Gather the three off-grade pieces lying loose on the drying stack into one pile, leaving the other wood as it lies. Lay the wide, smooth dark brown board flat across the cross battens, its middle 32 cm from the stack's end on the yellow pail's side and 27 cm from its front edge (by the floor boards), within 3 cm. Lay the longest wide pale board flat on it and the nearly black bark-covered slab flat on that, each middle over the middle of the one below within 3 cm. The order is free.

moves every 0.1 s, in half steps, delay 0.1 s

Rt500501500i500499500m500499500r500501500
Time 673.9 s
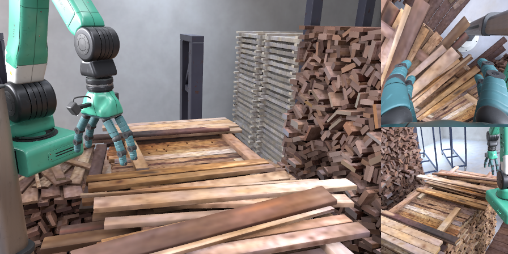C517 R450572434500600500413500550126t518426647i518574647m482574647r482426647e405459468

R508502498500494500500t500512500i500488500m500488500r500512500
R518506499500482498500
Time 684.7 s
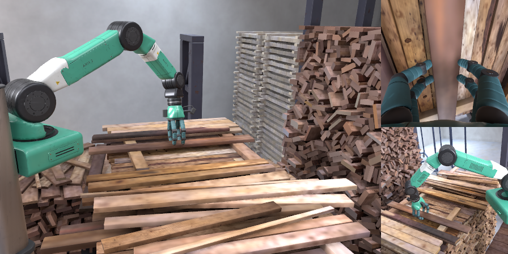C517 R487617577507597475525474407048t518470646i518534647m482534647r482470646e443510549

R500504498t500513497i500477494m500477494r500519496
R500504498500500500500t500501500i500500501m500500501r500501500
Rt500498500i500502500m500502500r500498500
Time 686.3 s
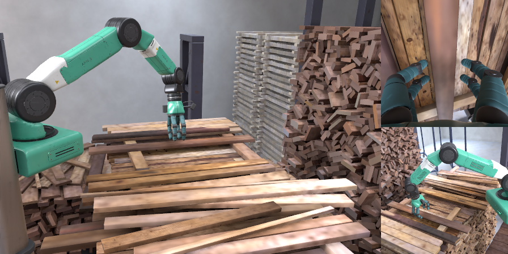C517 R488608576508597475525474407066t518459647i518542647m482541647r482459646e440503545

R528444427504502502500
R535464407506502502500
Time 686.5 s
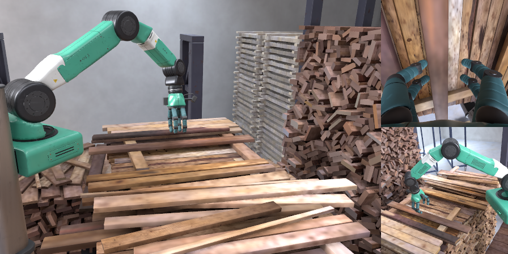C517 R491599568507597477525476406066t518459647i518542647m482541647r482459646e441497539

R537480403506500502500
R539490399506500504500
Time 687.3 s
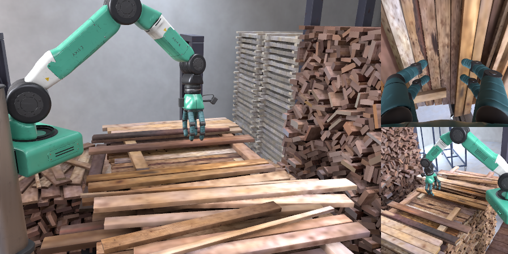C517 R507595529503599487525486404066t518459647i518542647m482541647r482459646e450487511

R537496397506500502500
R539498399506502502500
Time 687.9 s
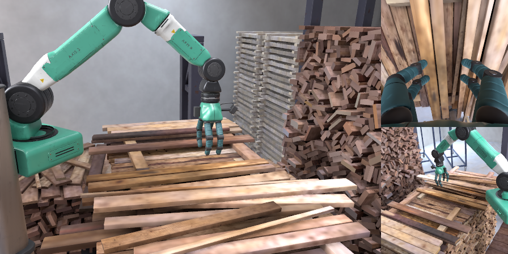C517 R520594494499600495525495403066t518459647i518542647m482541647r482459646e458490491

R537508399506500502500
R537510401506500502500
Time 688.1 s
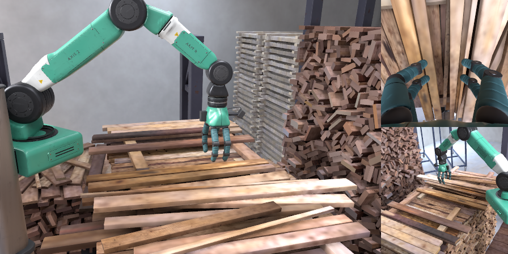C517 R523595486499600497525497403066t518459647i518542647m482541647r482459646e461494485

R535510409506502502500
R531510423504502502500
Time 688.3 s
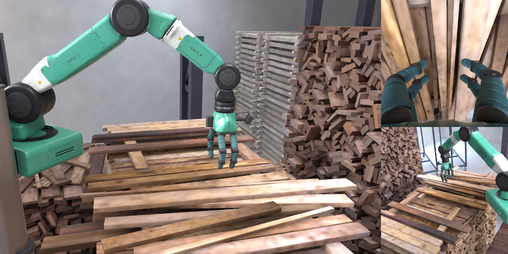C517 R527596475497600499525500403066t518459647i518542647m482541647r482459646e464498478

R524508439502500502500
R518506455502500500500
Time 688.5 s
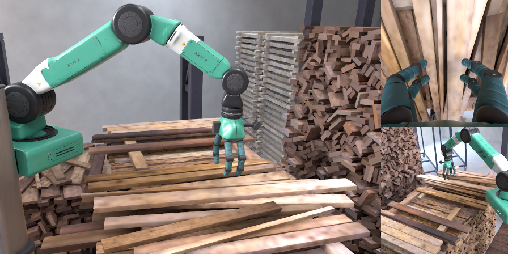C517 R530597468496600501524502403066t518459647i518542647m482541647r482459646e466502474

R511504468502500500500
R505502484
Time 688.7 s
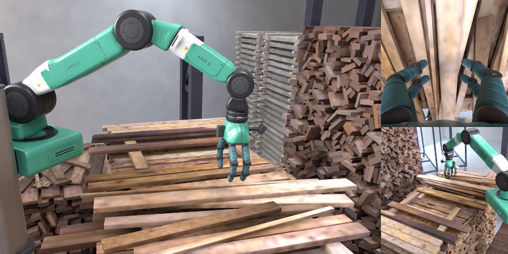C517 R532598463496600502524503403066t518459647i518542647m482541647r482459646e467504472

R502500496
hold
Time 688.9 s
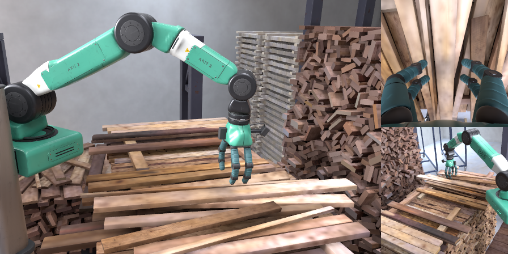C517 R533598462496600502524503403066t518459647i518542647m482541647r482459646e467504471

hold
hold
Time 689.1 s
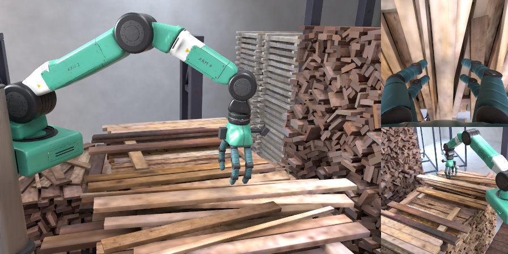C517 R533598462496600502524503403066t518459647i518542647m482541647r482459646e467504471

R500514502
R502530502
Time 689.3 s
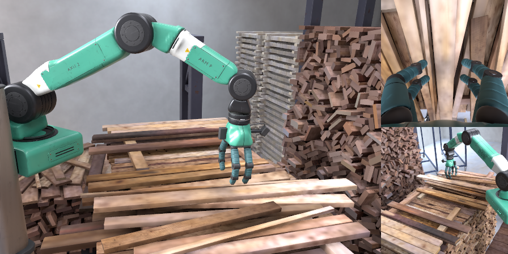C517 R533599462496600502524503403066t518459647i518542647m482541647r482459646e467505471

R502544500
R502548500
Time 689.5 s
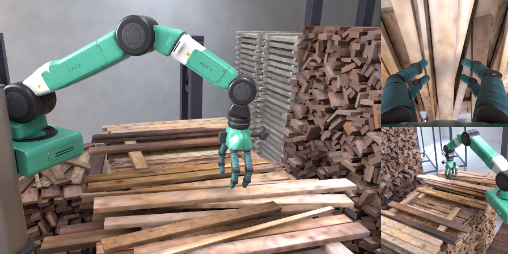C517 R533603462496600502524503403066t518459647i518542647m482541647r482459646e468507471

R500542500
R500532502
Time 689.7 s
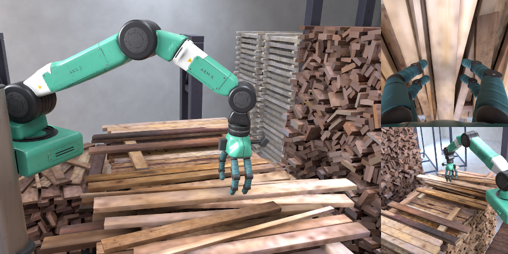C517 R533608462496600502524503403066t518459647i518542647m482541647r482459646e470509471

R500520500
R500514500
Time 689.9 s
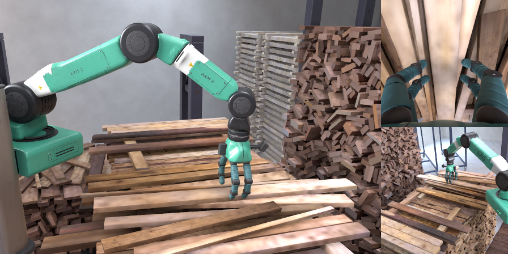C517 R533610462496600502524503403066t518459647i518542647m482541647r482459646e470511471

R502506494
R502502490
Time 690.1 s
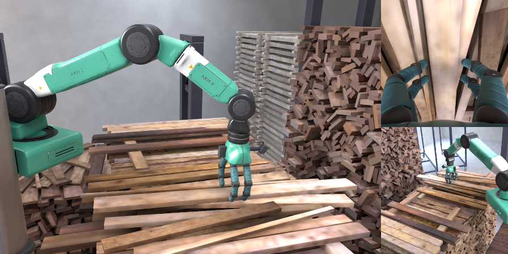C517 R533611462496600502524503403067t518459647i518542647m482541647r482459646e470511471

R502502488500502500500
R502502490
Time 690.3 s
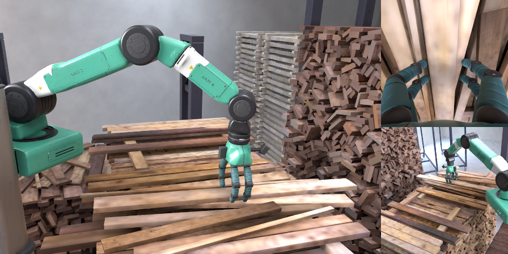C517 R533611461496600502523503403068t518457647i518542647m482541647r482458646e471512470

R500506494
R500510498t500504499i500496499m500496499r500505500
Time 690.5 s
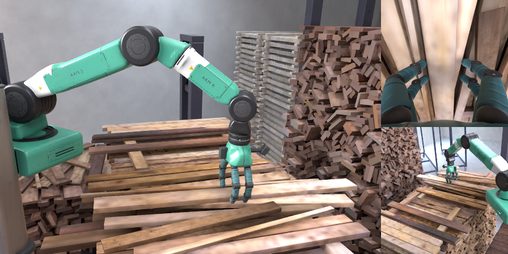C517 R533612460496600502523503403068t518457647i518542647m482541647r482457646e471512470

R500512500t500508499i500490499m500490499r500511500
R500510500t500508499i500489499m500489499r500512499
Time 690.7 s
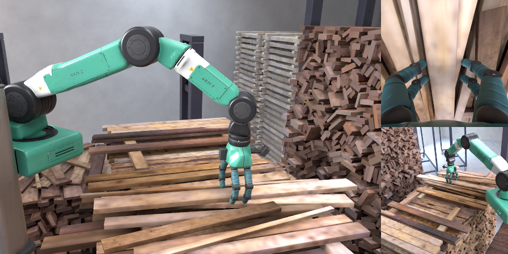C517 R533613460496600502523503403059t518461646i518536646m482536646r482462646e471513470

Rt500508499i500490499m500490499r500511499
Rt500506500i500495500m500494500r500507499
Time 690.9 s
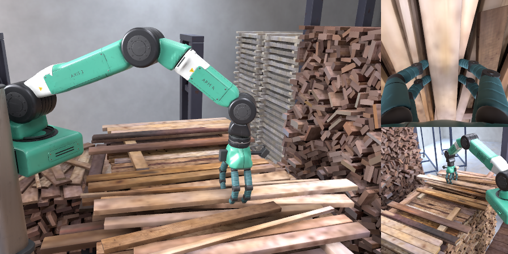C517 R533613460496600502523503403055t518463646i518534646m482535646r482464646e471513470

Rt500504500i500497500m500496500r500505500
Rt500511499i500488498m500487498r500515498
Rt500513498i500485497m500483497r500518497
Rt500513498i500483497m500482497r500519497
Rt500514498i500482496m500481496r500520496
Rt500515497i500481495m500480495r500521495
Rt500516497i500480495m500478495r500523495
Rt500517497i500478495m500477495r500524495
R500500498i500477494m500476494r500525494
R500498498t500518496i500476494m500475493r500527493
R500490498t500519496i500474493m500473493r500528493
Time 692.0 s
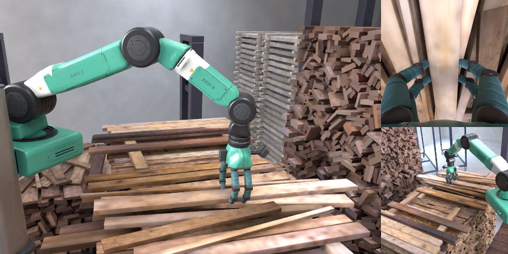C517 R533613460496600502523503403054t518464646i518534646m482534646r482464646e471513470

R500480500t500520495i500473492m500472492r500529492
R500468500t500521495i500472492m500470491r500530491
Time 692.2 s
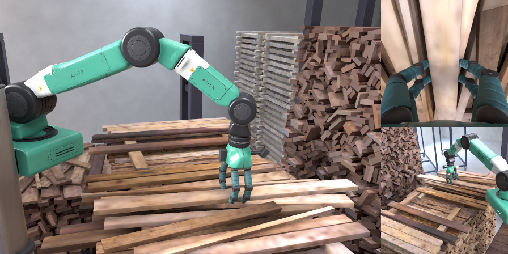C517 R533612460496600502523503403054t518464646i518534646m482534646r482464646e471512470

R500460500t500522495i500470491m500469491r500531491
R500462500t500523494i500469490m500468490r500533490
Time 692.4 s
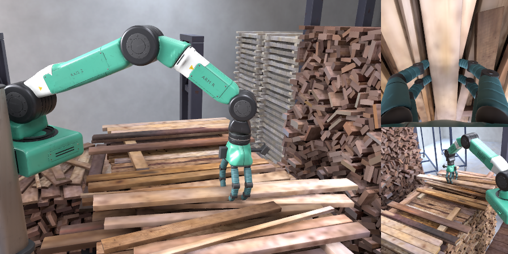C517 R533608460496600502523503403053t518464646i518534646m482534646r482464646e470510470

R500468500t500524494i500468490m500467489r500534490
R502478500i500466489m500465489r500535489
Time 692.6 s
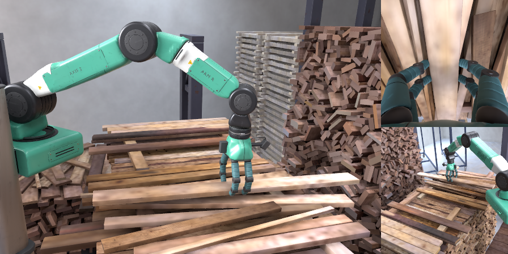C517 R533605460496600502523503403053t518464646i518534646m482534646r482465646e469508470

R500488500t500525493i500465488m500464488r500536488
Rt500526492i500464487m500463486r500537487
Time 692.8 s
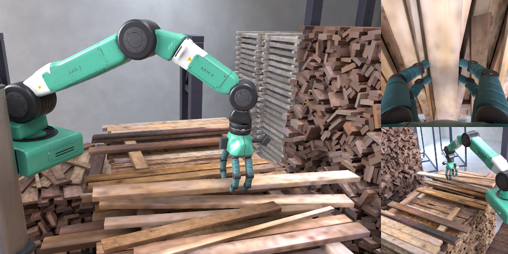C517 R533604460496600502523503403053t518464646i518534646m482534646r482465646e469508470

Rt500527492i500463486m500462486r500538486
hold
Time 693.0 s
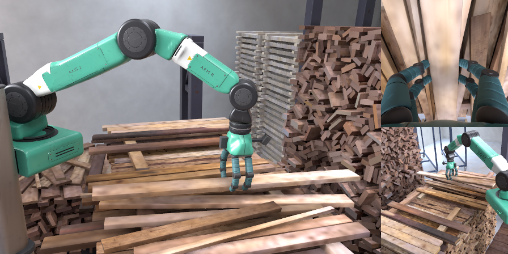C517 R533603460496600502523503403053t518464646i518534646m482534646r482465646e469508470

R498498510t500527492i500462486m500461485r500539486
R495496528
R490494552
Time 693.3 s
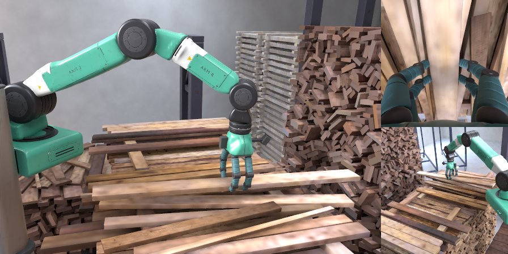C517 R533604462496600502523503403053t518464646i518534646m482534646r482465646e468507472

R483494575
R481494593500498498500
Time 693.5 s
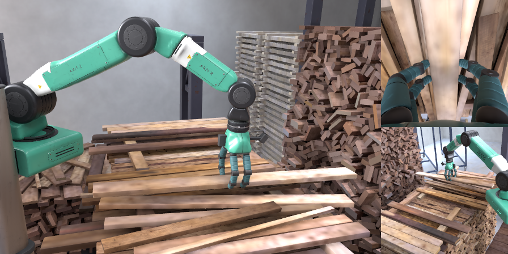C517 R532603468496600502523503403053t518464646i518534646m482534646r482465646e467504476

R479494603
R476492605
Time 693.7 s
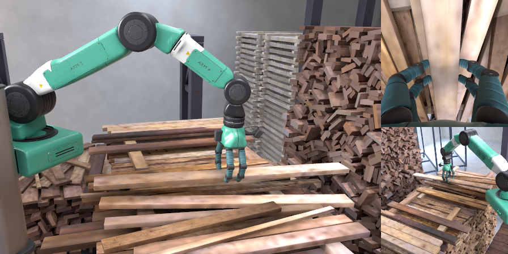C517 R530603478497600502524502403053t518464646i518534646m482534646r482465646e466501482

R474494605
R472494607502500498500
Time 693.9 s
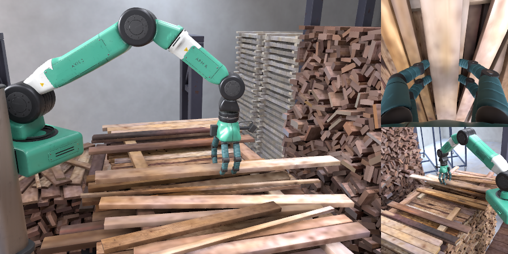C517 R527603489497600501524502403053t518464646i518534646m482534646r482465646e465499488

R470496607
R466496605
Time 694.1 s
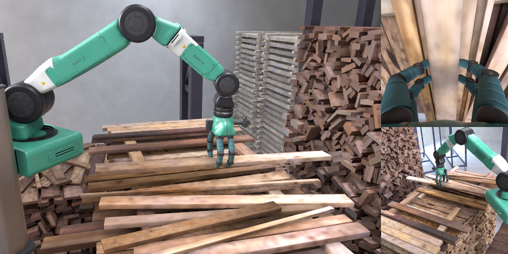C517 R523602504498600502524502403053t518464646i518534646m482534646r482465646e463497495

R462500605
R461500601
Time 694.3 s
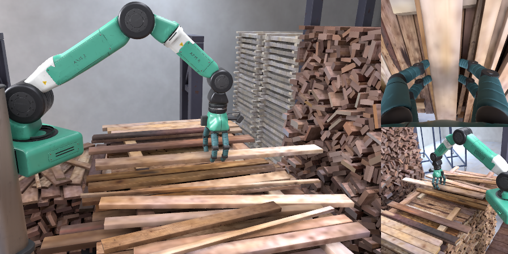C517 R519603515498600502524502403053t518464646i518534646m482534646r482465646e461496501

R457500599
R451502598
